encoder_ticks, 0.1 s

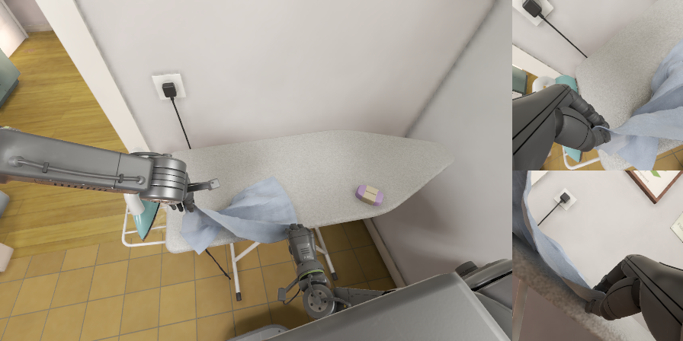R joints -9 44 -59 108 -79 -67 113, 366 -191 892, 71 -8 -70, 69 -7 72, 0, tips 12 31 105, 16 42 105, 3 39 106, -11 40 103, -23 40 92. L joints 104 19 -129 114 58 -59 111, 451 44 1017, -20 -1 -98, -98 -5 20, 0, tips 13 -31 105, 18 -43 106, 3 -38 105, -10 -38 102, -24 -40 92. Torso joints 870. Camera 125 -23 1533, 59 -18 -79, -29 -96 0
1944,2548,1372,3282,1149,1281,3336,0,12,31,105,16,42,105,3,39,106,-11,40,103,-23,40,92,3226,2270,585,3349,2708,1374,3307,0,13,-31,105,18,-43,106,3,-38,105,-10,-38,102,-24,-40,92,870

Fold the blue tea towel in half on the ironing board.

1946,2556,1379,3300,1177,1291,3319,0,15,51,98,16,31,102,4,35,103,-10,39,102,-23,40,92,3227,2270,585,3343,2712,1377,3301,0,14,-48,99,17,-32,102,4,-33,103,-10,-39,102,-23,-40,92,870
